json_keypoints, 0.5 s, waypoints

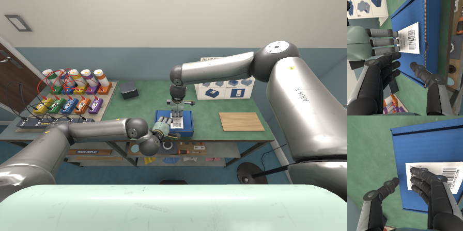R 575 -19 96, 20 0 -98, -98 1 -20, 24, tips 0 -22 145, 23 20 146, 0 20 146, -23 21 146. L 459 38 130, 76 -22 -62, -60 17 -79, 21, tips 0 20 145, 23 -18 146, 0 -18 147, -23 -17 146. Base. Head 0 54. Camera 127 2 681, 58 0 -81, 0 -100 0
{"right": {"points": [550.8, -19.3, 213.8, 596.9, -19.4, 100.9, 553.8, -19.0, 91.9], "thumb": [0.0, -22.0, 144.5], "index": [23.0, 20.0, 146.4], "middle": [0.0, 19.8, 146.5], "ring": [-23.0, 21.1, 146.4]}, "left": {"points": [368.0, 64.3, 204.0, 446.5, 41.9, 113.8, 470.8, 35.0, 145.8], "thumb": [0.0, 20.1, 144.8], "index": [23.0, -17.7, 146.5], "middle": [0.0, -18.4, 147.0], "ring": [-23.0, -17.3, 146.2]}, "base": [0.0, 0.0, 0.000], "head": [-0.001, 0.949]}

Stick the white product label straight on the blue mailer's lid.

{"right": {"points": [549.0, -20.9, 206.9, 598.3, -21.1, 94.6, 548.4, -20.7, 84.2], "thumb": [0.0, -22.1, 144.4], "index": [23.0, 27.5, 148.4], "middle": [0.0, 26.5, 148.4], "ring": [-23.0, 25.1, 148.3]}, "left": {"points": [379.7, 86.1, 201.6, 452.3, 60.2, 107.4, 477.5, 51.1, 138.1], "thumb": [0.0, 20.6, 145.3], "index": [23.0, -17.4, 146.7], "middle": [0.0, -18.2, 147.1], "ring": [-23.0, -17.7, 146.3]}, "base": [-0.1, 0.0, 0.001]}
